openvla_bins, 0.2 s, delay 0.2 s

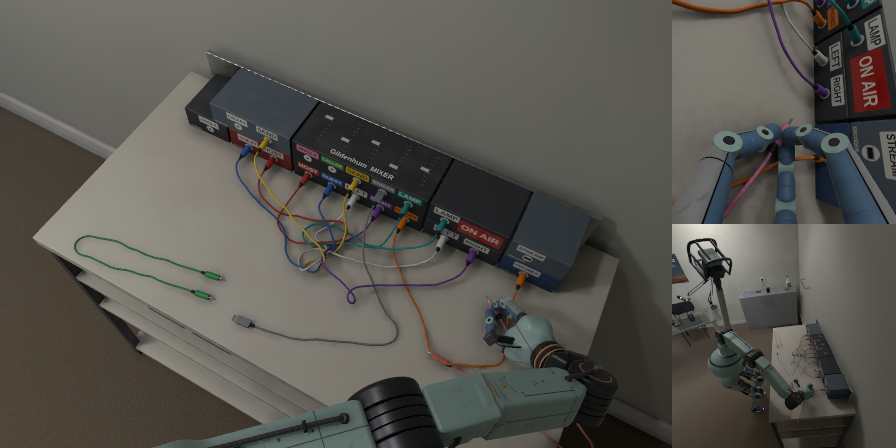R 304 164 1097, -29 -37 88, 72 -69 -5, 5, tips 0 -12 147, 5 3 144, -10 9 146. Base. Camera 1046, 2 -52 -86

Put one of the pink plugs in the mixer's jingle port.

129 128 123 128 128 128 1 128 128 128 128 128 128 128 128 128 128 128 128
